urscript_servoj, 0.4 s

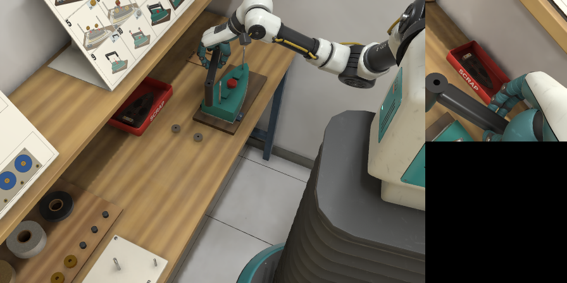R joints 8 33 112 33 -78 6, 476 -348 219, 2 1 -100, 99 13 2, 19, tips 14 30 124, 24 64 125, 6 64 125, -10 43 56, -22 42 51. Torso joints 457. Base. Camera 231 534 1035, 16 -59 -79, -96 -28 1
servoj([0.1389, 0.5755, 1.9561, 0.5833, -1.3617, 0.0986])
rq_move(205)
set_thumb([0.014, 0.030, 0.124])
set_index([0.024, 0.064, 0.125])
set_middle([0.006, 0.064, 0.125])
set_ring([-0.010, 0.043, 0.056])
set_little([-0.022, 0.042, 0.051])
set_torso([0.457])
set_base([0.000, 0.000, 0.0000])

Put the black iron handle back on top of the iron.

servoj([-0.0940, 1.0158, 2.0605, 0.6996, -1.1575, 0.5675])
rq_move(245)
set_thumb([0.015, 0.048, 0.118])
set_index([0.023, 0.055, 0.122])
set_middle([0.006, 0.053, 0.121])
set_ring([-0.010, 0.043, 0.055])
set_little([-0.021, 0.041, 0.051])
